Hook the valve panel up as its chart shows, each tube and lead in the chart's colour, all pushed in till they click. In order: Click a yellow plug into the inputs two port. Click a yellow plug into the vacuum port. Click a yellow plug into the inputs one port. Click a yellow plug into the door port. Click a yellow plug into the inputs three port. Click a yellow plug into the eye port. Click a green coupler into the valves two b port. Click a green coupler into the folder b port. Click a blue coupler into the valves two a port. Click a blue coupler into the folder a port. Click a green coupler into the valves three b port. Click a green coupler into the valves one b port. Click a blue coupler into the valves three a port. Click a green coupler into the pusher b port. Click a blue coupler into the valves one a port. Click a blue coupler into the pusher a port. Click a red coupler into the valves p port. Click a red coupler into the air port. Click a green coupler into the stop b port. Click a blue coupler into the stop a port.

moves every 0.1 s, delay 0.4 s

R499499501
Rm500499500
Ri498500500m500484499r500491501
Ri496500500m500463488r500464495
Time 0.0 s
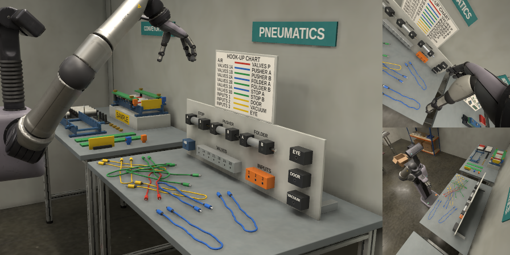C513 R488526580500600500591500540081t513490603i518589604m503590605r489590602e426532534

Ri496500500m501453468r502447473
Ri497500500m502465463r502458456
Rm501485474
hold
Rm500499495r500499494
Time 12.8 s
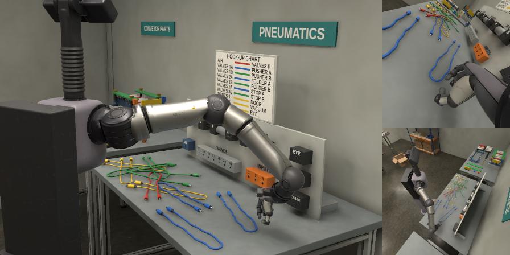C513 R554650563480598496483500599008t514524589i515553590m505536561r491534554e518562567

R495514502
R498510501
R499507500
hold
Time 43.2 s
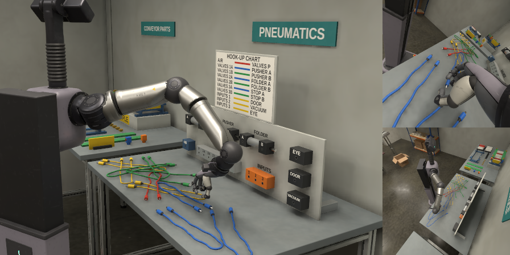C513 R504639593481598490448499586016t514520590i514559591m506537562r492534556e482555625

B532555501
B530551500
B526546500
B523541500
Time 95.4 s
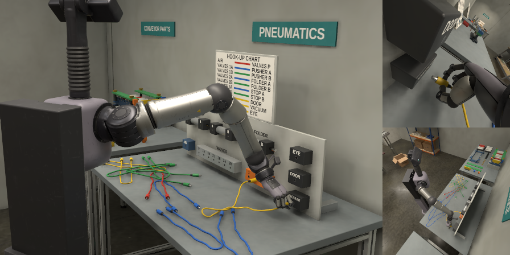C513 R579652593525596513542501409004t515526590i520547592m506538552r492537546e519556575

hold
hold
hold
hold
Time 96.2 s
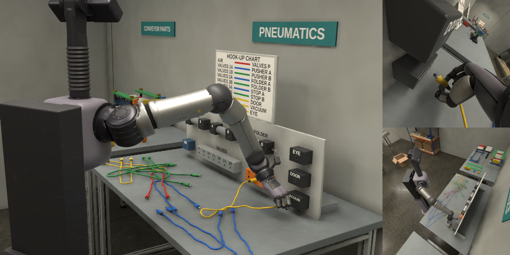C513 R579652593525596513542501409005t517526590i515547591m506538552r492536547e519556575

hold
hold
hold
hold
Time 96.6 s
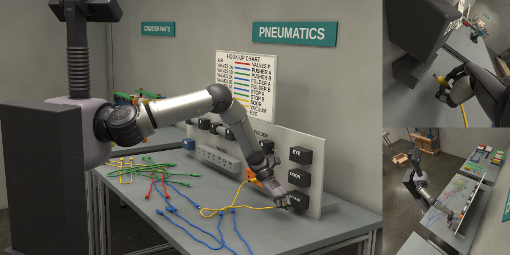C513 R579652593525596513542501409004t516526590i515548592m506538552r492536547e519556575

hold
hold
hold
R496498498500494499500
R492497496500489499500
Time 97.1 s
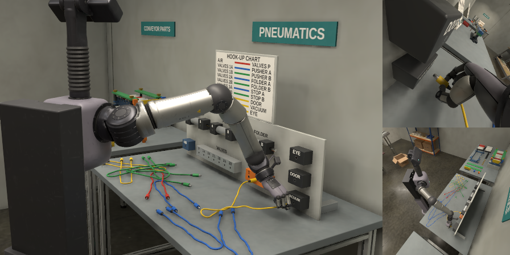C513 R579652593525596513542501409004t516526590i515548592m506538552r492536547e519556575

R492496497501485499500
R494496498501485500500
R498497500500489500500
R501498502
R504499503
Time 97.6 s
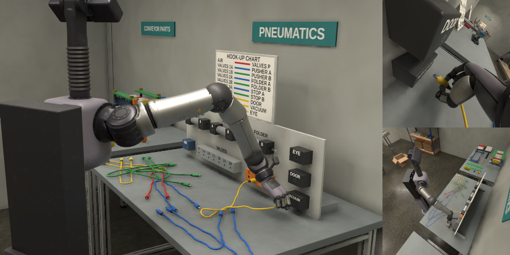C513 R578652593525596514549501413004t516526590i515548592m506538552r492536547e519553573

R505499504
R504499503
hold
Ri502489493
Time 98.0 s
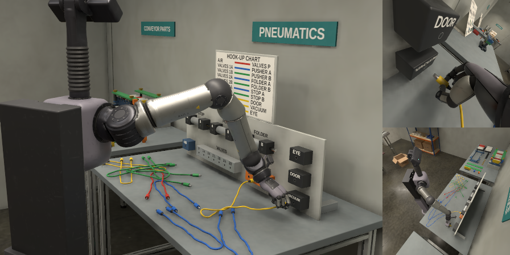C513 R578651593523596518559501419004t516526590i515548592m506538552r492536547e519552572

hold
hold
hold
hold
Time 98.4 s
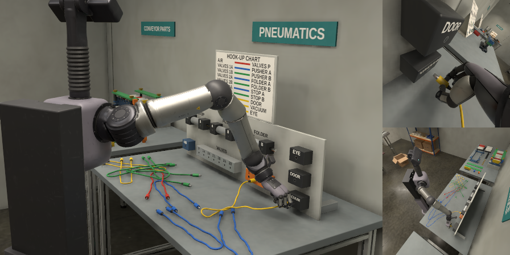C513 R579651594523596518559501419004t516527590i516548592m506538552r492536547e519552572

hold
hold
R495499497500505500500
R491499495500510500500
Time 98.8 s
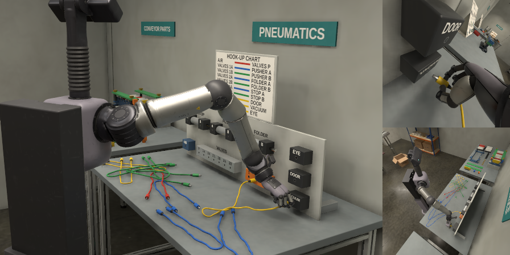C513 R579651594523596518559501419004t515527590i518548592m506538552r492536547e519552572

R491500495500514500500
R495500498500514501500
R499500500500510501500
R502500501
R504499502
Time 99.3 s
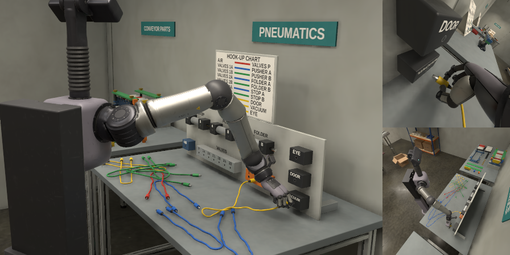C513 R578651593524596516553501415004t515527590i518548592m506538552r492536547e519552573

R505499503
hold
R501499502
hold
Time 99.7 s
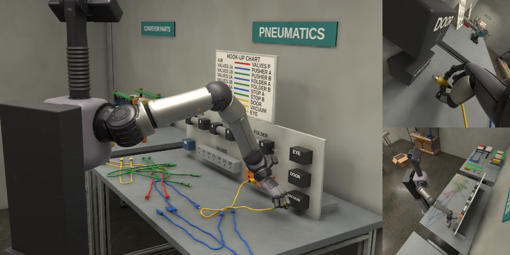C513 R578652593524596513544501410004t515527590i518548592m506538552r492536547e519554574

hold
hold
R500499500500501499500
R501499501500503498500
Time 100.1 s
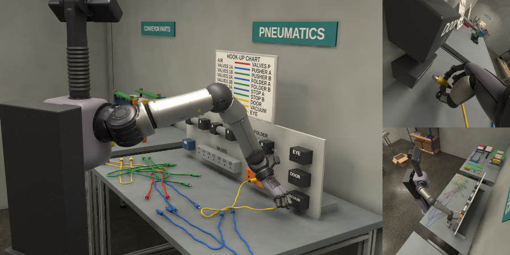C513 R579652593524596513544501410004t515527590i518548592m506538552r492536547e519555574

R503499503
R504499503500502498500t503511495i500488492
R505499503
R505499503
R504499503i502489494
